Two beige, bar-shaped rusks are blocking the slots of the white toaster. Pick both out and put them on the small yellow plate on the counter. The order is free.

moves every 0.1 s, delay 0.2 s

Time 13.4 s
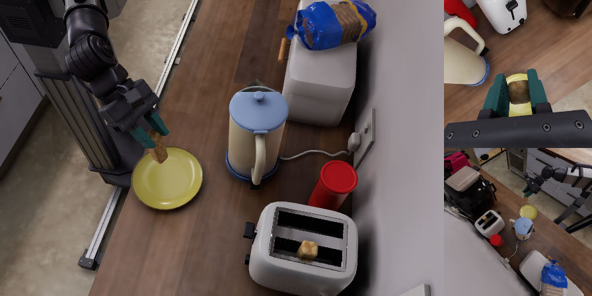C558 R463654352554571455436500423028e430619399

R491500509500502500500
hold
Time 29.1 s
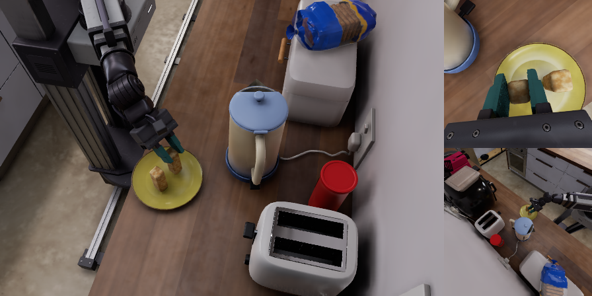C558 R469699366552572453434500425028e435664412

hold
R501503499501500501500
R502505498503500503500
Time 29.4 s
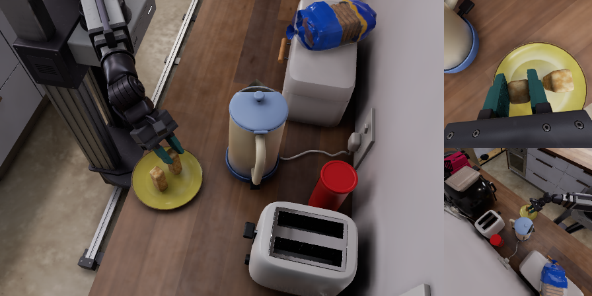C558 R469699366552572453434500425028e435664412

R502506498503500503500
R502504498503500503514
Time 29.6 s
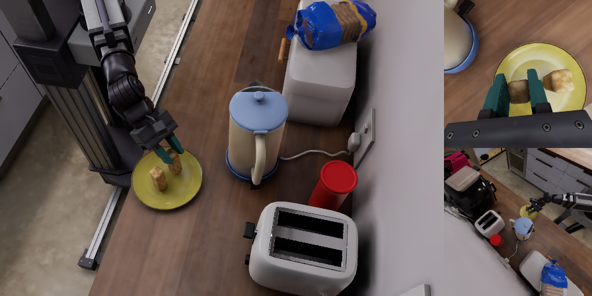C558 R469699366552572454434500425028e435664412

hold
hold
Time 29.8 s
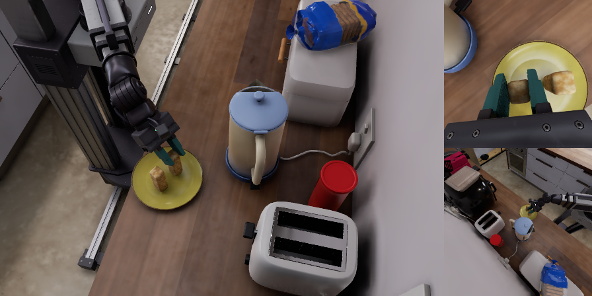C558 R469700365550575456434500425028e437664410

hold
hold
